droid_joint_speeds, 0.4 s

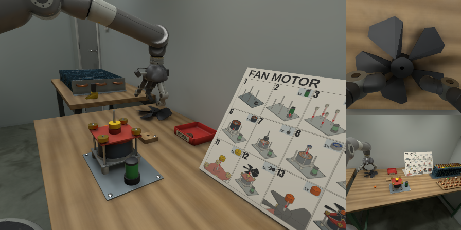R joints 13 57 -3 51 -21 86 -123, 769 -170 858, 0 4 -100, 13 99 3, 44, tips 0 -35 158, 30 124 157, 0 32 160, -30 125 157. Torso joints 658. Camera 223 -852 1111, 66 67 -33, 73 -69 5

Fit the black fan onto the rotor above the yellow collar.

[0.00, 0.01, 0.00, -0.01, 0.00, 0.00, 0.00, 0.71, 0.000, 0.000, 0.000, 0.000, 0.000, 0.000, 0.000, 0.000, 0.000, 0.000, 0.000, 0.000, 0.000]
